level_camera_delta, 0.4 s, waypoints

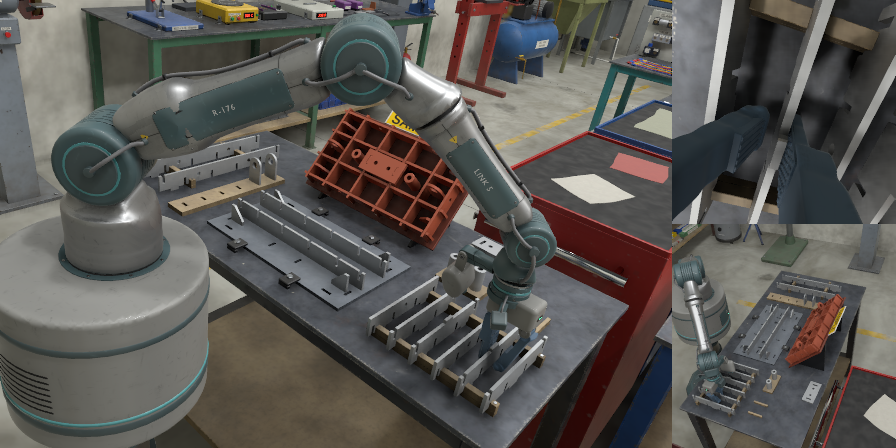R 350 669 776, 0 100 0, -73 0 68, 15. Base. Camera 692, 6 49 87, 99 -12 0

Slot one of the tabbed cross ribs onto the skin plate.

R499500500500500500485 B500500500
